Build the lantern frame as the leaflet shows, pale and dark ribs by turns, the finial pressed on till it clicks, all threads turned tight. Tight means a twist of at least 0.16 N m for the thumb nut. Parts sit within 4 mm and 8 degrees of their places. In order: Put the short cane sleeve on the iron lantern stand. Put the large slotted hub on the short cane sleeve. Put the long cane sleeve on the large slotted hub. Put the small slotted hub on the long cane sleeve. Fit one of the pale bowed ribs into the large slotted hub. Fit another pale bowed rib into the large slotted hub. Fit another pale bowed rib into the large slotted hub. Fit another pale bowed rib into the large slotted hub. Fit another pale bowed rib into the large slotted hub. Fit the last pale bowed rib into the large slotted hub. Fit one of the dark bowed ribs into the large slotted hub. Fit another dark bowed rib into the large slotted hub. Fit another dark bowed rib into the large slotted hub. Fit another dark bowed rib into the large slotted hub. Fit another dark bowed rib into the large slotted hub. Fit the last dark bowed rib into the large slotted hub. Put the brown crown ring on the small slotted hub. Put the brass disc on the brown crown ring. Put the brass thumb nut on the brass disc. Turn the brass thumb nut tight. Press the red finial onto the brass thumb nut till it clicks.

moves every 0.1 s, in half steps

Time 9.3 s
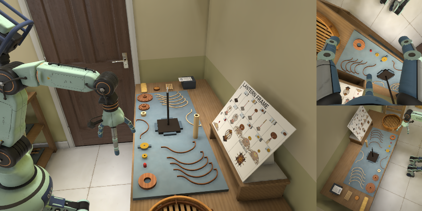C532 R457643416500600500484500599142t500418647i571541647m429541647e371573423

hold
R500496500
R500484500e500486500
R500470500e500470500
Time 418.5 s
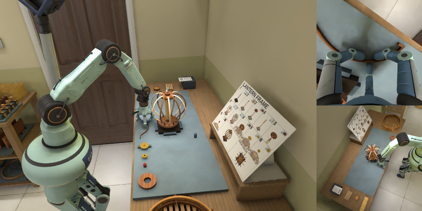C532 R475711534500600501494499600024t500480632i518510632m482510632e442575500

Rm504498501
Rt500504500i496497500m504497500
Ri496497500m504497500
Rt500503500i496497500m504497500
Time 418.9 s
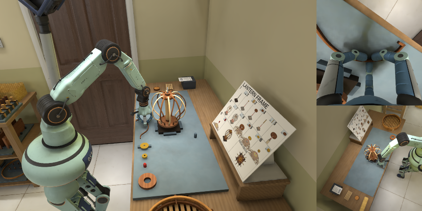C532 R475711534500600501494499600013t500486632i513507632m487507632e442575500

Rt500504500i496498500m504498500
Ri496498500m500500501
Rt500504500i496498500m499501500
Rt500504500i496498500
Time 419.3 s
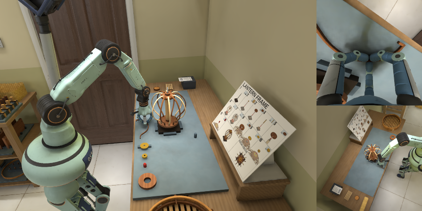C532 R475711534500600501494499600006t500490632i509505632m488507632e442575500

R500504500t500504500i496498500
Rt500504500i496498500
Rt500501500i499500500
Rt500502498i496498497m504498498
Rt500504496i493496494m507495495
Rt500506496i491495493m509494494
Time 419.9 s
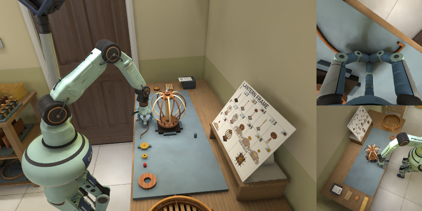C532 R475711534500600501494499600004t500492632i507504632m488508632e442575500

Rt500506496
hold
hold
R500492500
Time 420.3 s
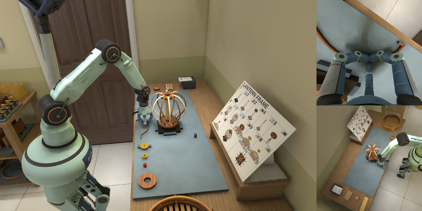C532 R475711534499600501494499600003t500492632i507504632m489507632e442575500

R500478500
R500458502500498500500
R498448504500492500500
R490454517500476500500
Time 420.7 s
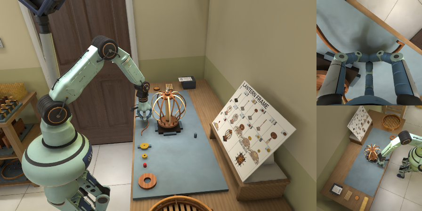C532 R475702535500600501489499599003t500492632i507504632m489507632e439570498

R483470530500460500500
R478482541500448500500
R475488547500440500500
R473492547500436500500
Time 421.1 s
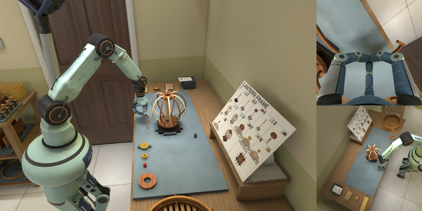C532 R470698544500600500451499587003t500492632i507504632m489507632e434568500

R473492545500436500500
R473492547502436498500
R475492547502438498500
R473492547502438500500
